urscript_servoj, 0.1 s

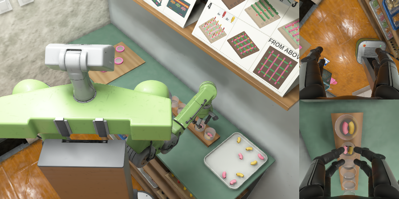R joints 43 -28 73 65 125 142 -49, 347 -446 78, 0 0 -100, -65 76 0, 21, tips 18 -18 146, 18 19 146, -18 19 146, -18 -20 147. L joints 36 -36 58 92 64 -153 118, 316 369 67, 0 0 -100, 0 -100 0, 126, tips 18 74 147, 18 -74 147, -18 -74 147, -18 74 147. Torso joints 735. Base. Camera -518 -216 1333, 63 3 -78, 2 -100 -1
servoj([0.7530, -0.4882, 1.2731, 1.1356, 2.1750, 2.4818, -0.8542]) # right
rq_move(212) # right
set_thumb([0.018, -0.018, 0.146]) # right
set_index([0.018, 0.019, 0.146]) # right
set_middle([-0.018, 0.019, 0.146]) # right
set_ring([-0.018, -0.020, 0.147]) # right
servoj([0.6293, -0.6253, 1.0152, 1.6136, 1.1248, -2.6734, 2.0663]) # left
rq_move(0) # left
set_thumb([0.018, 0.074, 0.147]) # left
set_index([0.018, -0.074, 0.147]) # left
set_middle([-0.018, -0.074, 0.147]) # left
set_ring([-0.018, 0.074, 0.147]) # left
set_torso([0.735])
set_base([0.000, 0.000, 0.0000])

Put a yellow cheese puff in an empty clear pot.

servoj([0.7551, -0.4849, 1.2769, 1.1305, 2.1697, 2.4878, -0.8525]) # right
rq_move(203) # right
set_thumb([0.018, -0.022, 0.147]) # right
set_index([0.018, 0.021, 0.147]) # right
set_middle([-0.018, 0.021, 0.147]) # right
set_ring([-0.018, -0.022, 0.147]) # right
set_base([0.000, 0.000, -0.0001])
